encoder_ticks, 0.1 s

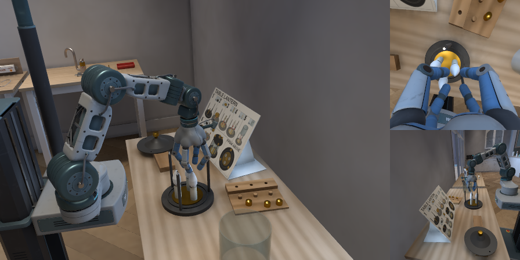R joints 88 -117 22 95 0 62 147, 420 28 171, 0 0 -100, -47 -88 0, 39, tips 0 -29 158, 28 0 158, 0 28 157, -29 0 158. Torso joints 592. Base. Camera 307 -974 785, 12 90 -43, 99 -15 -5
3050,719,2301,3132,2048,2758,3720,39,0,-29,158,28,0,158,0,28,157,-29,0,158,592,0,0,2048

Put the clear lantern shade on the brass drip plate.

3039,745,2270,3111,2047,2810,3700,94,0,-61,158,62,0,158,0,62,157,-63,0,158,592,0,0,2048
